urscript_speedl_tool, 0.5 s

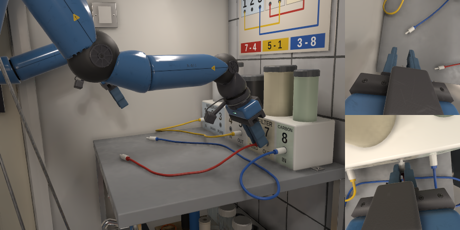R 224 222 763, 45 88 15, 32 0 -95, 13. L -179 136 997, 44 88 19, 35 3 -94, 26. Camera 277, -1 18 98, 100 4 0

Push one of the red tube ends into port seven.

speedl(in_tool([-0.003, -0.002, 0.002, 0.00, -0.05, -0.01]), a=5) # right
rq_move(254) # right
speedl(in_tool([0.000, 0.000, 0.000, 0.00, 0.00, 0.00]), a=5) # left
rq_move(184) # left
